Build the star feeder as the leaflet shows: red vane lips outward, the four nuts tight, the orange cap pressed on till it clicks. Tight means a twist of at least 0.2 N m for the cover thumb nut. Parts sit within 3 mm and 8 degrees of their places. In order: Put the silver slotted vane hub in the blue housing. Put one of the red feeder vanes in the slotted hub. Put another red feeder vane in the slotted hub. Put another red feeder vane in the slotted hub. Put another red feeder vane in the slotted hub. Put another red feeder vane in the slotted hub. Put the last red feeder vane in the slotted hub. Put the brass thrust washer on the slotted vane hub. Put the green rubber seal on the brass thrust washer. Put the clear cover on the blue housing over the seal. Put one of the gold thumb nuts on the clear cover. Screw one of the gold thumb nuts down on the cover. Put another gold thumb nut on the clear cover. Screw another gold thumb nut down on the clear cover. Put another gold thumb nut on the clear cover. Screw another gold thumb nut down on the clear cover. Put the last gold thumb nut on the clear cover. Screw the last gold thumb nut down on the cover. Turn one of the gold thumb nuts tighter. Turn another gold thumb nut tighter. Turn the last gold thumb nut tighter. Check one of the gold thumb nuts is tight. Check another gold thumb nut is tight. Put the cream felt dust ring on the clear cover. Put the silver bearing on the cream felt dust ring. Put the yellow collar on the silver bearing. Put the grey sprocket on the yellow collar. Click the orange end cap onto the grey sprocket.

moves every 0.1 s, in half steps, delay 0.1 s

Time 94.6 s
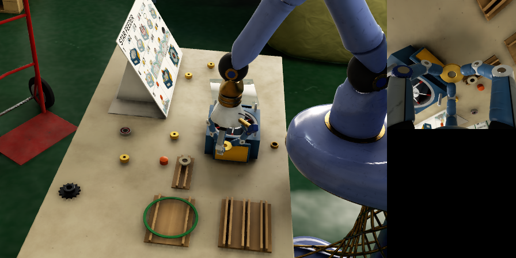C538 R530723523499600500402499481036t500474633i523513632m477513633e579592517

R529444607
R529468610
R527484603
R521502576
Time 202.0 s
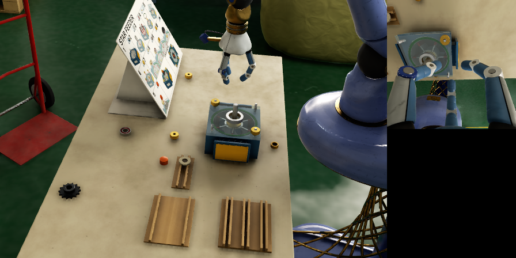C538 R535704576501600500555499584043t500470646i525515646m475515646e586593531

R449516614500390503500
R448530611500390503500
R450542610500390503500
R449554607500390503500
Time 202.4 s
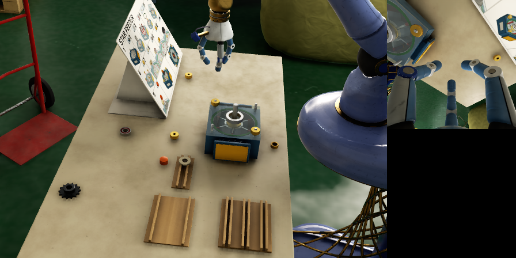C538 R524709600502600500478501598043t500470646i525515646m474515646e574601548

R449564607500390503500
R449572604499394504500e461588596
R448576603499400504500
R453576594502412504500
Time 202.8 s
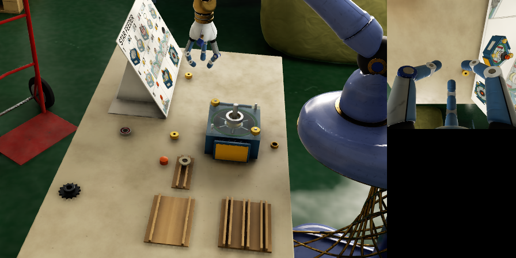C538 R514722623501600499416502554043t500470646i525515646m474515646e564618569

R459572584502428504500
R469562563502446504500
R477546541500466503500
R487526518502484501500
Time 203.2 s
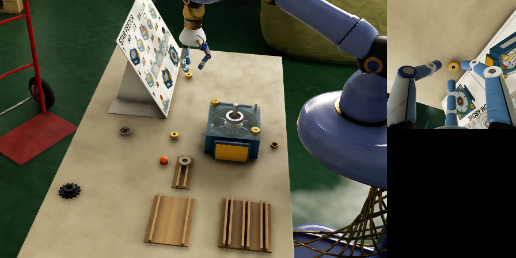C538 R507736639501600499400501509043t500470646i525515646m474515646e561640586

R495510503503494503500
hold
hold
hold
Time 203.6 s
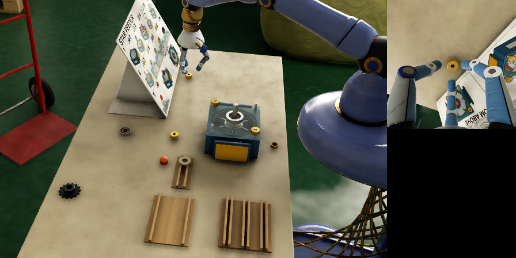C538 R506738640500600500400500504043t500470646i525515646m474515646e560645588

R500500500
R500500500
R499502502
hold
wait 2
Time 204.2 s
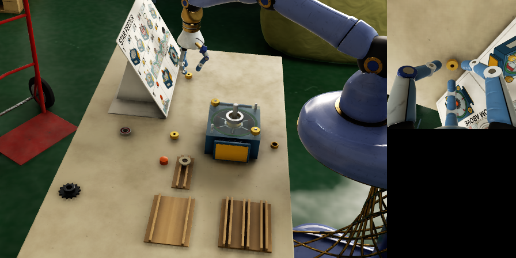C538 R505739640500600500400500504043t500470646i525515646m474515646e560645588

R500514497
R498528496t500502500i498499500m502499500
R498534499498500499500i496498499m504498499
R500528500t500509498i489493496m511493496
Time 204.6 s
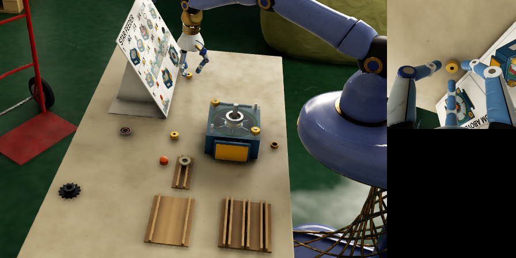C538 R505742640500600500400500504042t500471646i525515646m475515646e560647588

R501518498t500501500i498499500m502499500
R498506499t500507498i491495497m508495497
Rt500497501i505503502m495503502
Rt500500501i501501502m499501502
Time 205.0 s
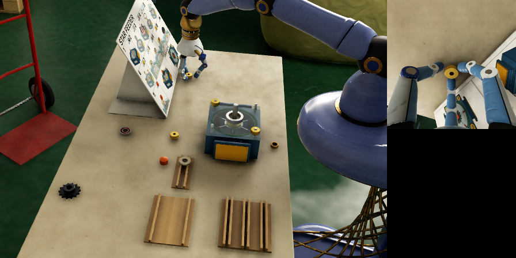C538 R505746639500600499400500504029t500476645i518511645m481511645e559650588

Rt500504501i500500502m496502502
Rt500509501m498501501
Rt500504500i496497500
Rt500504500i496497500
